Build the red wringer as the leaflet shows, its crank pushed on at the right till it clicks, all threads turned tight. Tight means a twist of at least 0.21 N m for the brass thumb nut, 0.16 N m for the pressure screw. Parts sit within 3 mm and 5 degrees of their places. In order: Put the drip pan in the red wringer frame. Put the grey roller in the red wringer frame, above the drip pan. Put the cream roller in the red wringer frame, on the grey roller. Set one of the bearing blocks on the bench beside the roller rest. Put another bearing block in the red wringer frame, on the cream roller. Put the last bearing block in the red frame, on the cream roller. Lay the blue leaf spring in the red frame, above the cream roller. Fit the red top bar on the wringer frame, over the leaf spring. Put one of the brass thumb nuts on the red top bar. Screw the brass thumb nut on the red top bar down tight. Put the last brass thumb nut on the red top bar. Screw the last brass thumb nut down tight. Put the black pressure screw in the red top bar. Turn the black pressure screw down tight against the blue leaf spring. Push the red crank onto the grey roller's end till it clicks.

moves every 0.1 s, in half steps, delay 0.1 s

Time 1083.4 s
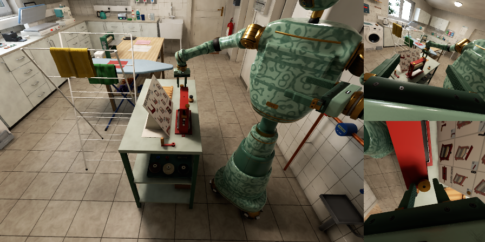C540 R500654528501600500401500488040e563590564 L586562366442507581581490558110e679590343

R501500499500394500500
R500500500499392499500
R500500500499394499500e506516494
R501500499499394499500
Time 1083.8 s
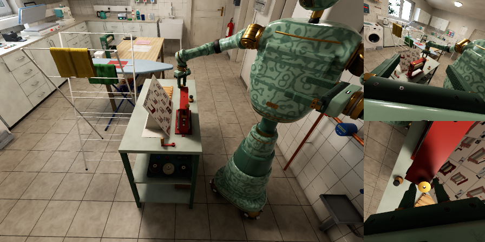C540 R500654528500600500434500425040e563593563 L586562366442507581581490558110e679590343

R501500499500394500500
R501500499500394500500e506516494
R500498500499394499500
R500498500499394499500
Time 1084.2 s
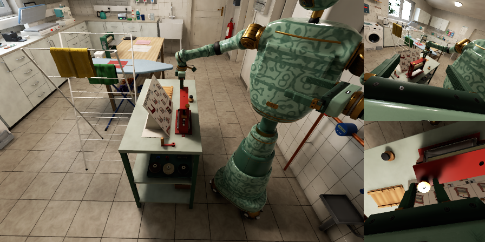C540 R500654528500600500507500400040e565596561 L586562366442507581581490558110e679590343

R500500500499394499500
R500500500500394500500e504516493
R500500500500394500500
R501500499499394499500
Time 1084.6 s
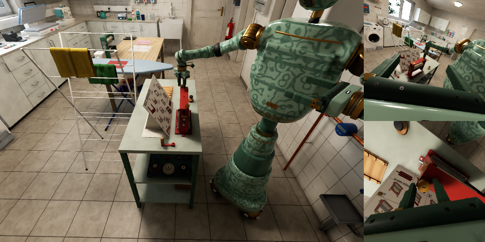C540 R500654528500600500575500434040e565599560 L586562366442507581581490558110e679590343

R503500500499394499500e505516491
R501500501500394500500
R500498500499394501500
R500500500499394499500e504514493
